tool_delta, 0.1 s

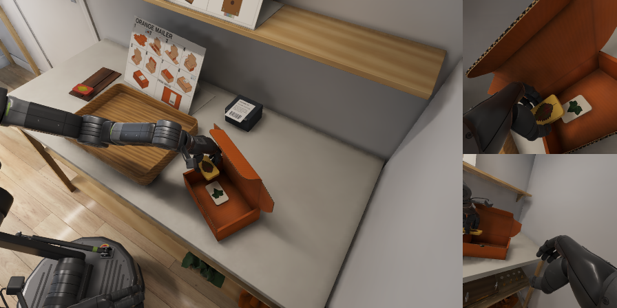R -224 693 153, 41 79 46, 86 -50 9, 42, tips 15 19 124, 21 75 125, 4 76 125, -12 76 122, -27 78 109. L -74 781 570, -1 100 0, -85 -1 -53, 45, tips 15 -14 125, 21 -74 125, 4 -74 126, -12 -74 122, -27 -70 109. Base. Camera 894, 1 78 62, 100 -1 0

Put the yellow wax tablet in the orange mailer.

R499500500500500500501t500500500i500500500m500500500r500500500l500500500 L544496520501500502485t500481497i500510498m499507499r500503499l500500500 B500500500
